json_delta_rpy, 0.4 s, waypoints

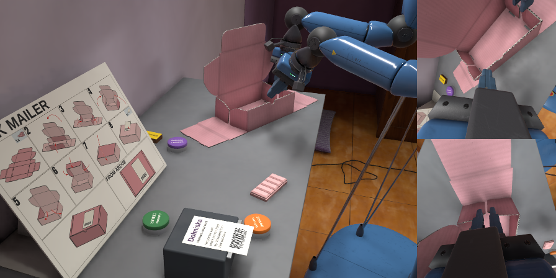R 475 -13 70, 6 20 -98, -98 21 -1, 17. L 413 161 120, 61 -7 -79, -74 -41 -54, 0. Base. Camera -116 1183 575, 53 -71 -47, -80 -60 1

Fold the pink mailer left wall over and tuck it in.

{"right": {"position": {"x": -4.5, "y": 0.0, "z": -11.2}, "rotation": {"roll": -0.5, "pitch": 1.0, "yaw": 0.1}, "grip": 0.19}, "left": {"position": {"x": 26.1, "y": 47.5, "z": -2.8}, "rotation": {"roll": -2.2, "pitch": 9.9, "yaw": 13.5}}}
